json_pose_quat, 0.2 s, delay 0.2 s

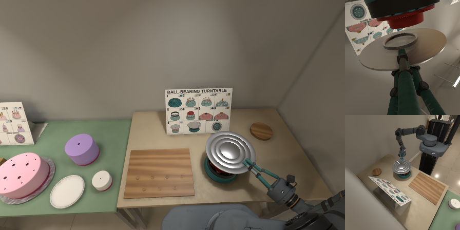R 370 -201 158, 79 61 0, -53 69 -50, 11. Base. Camera 19 166 884, 68 -2 -73, -3 -100 0
{"arm": {"position": [0.370, -0.201, 0.158], "rotation": [0.704, -0.394, 0.589, 0.044], "gripper": 0.011}, "base": [0.000, 0.000, 0.000]}

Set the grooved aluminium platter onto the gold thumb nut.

{"arm": {"position": [0.354, -0.185, 0.158], "rotation": [0.711, -0.403, 0.573, 0.062], "gripper": 0.000}}
